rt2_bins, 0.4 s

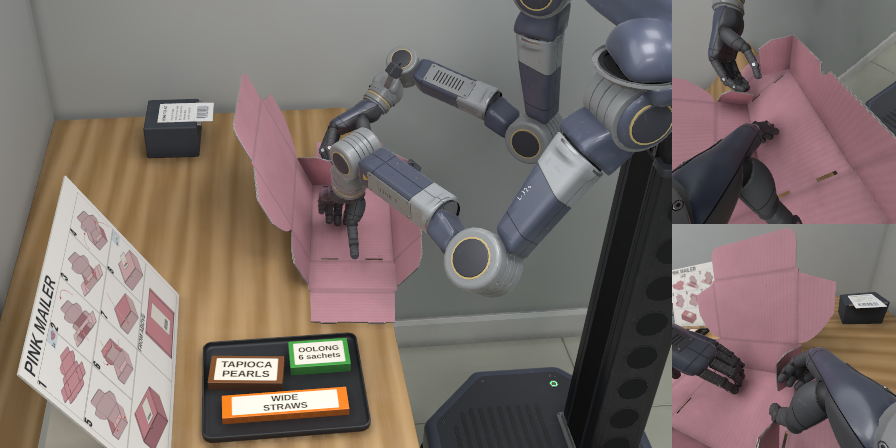R 417 -241 61, 7 70 -71, 100 -10 0, 32, tips 15 24 124, 21 70 126, 4 72 125, -12 72 122, -27 74 109. L 435 -51 25, 7 23 -97, -4 97 23, 96, tips 15 26 115, 21 -120 115, 4 -120 117, -12 -121 113, -28 -117 92. Base. Camera 589 1273 1080, -8 -79 -61, -100 9 1

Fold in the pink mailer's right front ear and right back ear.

0 141 110 128 133 127 127 163 128 128 128 128 128 128 128 128 128 128 128 128 128 128 128 127 129 129 129 129 131 0 128 128 128 128 128 128 128 127 128 128 128 128 128 128 128 128 128 128
